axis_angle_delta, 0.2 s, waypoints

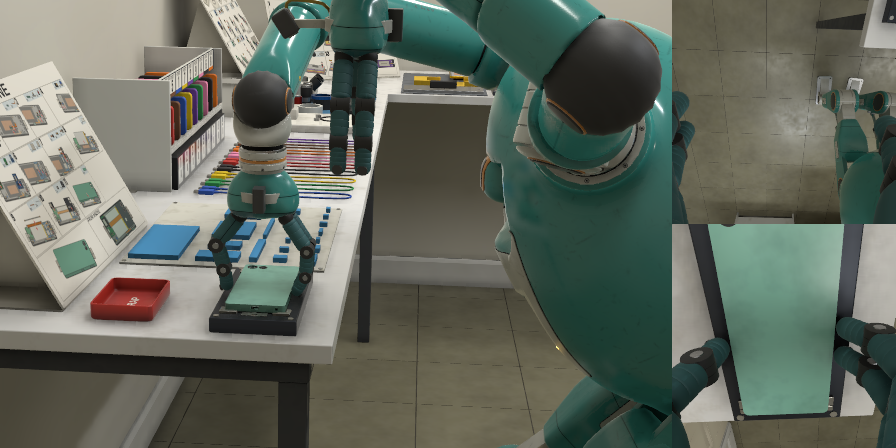R 453 106 801, -1 -2 -100, -100 -2 1, 76, tips 0 -49 145, 12 45 147, -12 45 147. L 321 382 1038, 0 0 -100, 0 -100 0, 126, tips 0 75 145, 12 -74 147, -12 -74 147. Base. Camera 250 1468 1251, 8 -96 -26, -100 -9 2

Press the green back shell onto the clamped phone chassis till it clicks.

right position: 0.0 0.0 0.5; gripper: 8.0; thumb: 0.0 -0.1 0.0; index: 0.0 0.3 0.0; middle: 0.0 0.3 0.0
left position: 0.0 0.0 0.0
base: 0.0 0.0 0.0
